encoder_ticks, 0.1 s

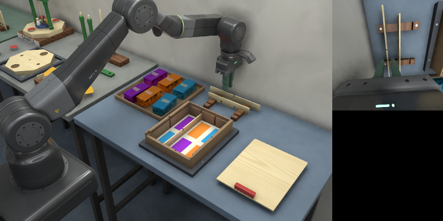R joints 13 68 35 0 77 78, 747 -226 65, 0 1 -100, -100 3 0, 18. Torso joints 434. Base. Camera -235 -764 768, 61 53 -59, 63 -77 -4
2197,2821,2451,2051,2919,2939,18,434,0,0,2048

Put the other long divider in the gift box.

2197,2826,2454,2051,2911,2938,18,434,0,0,2048
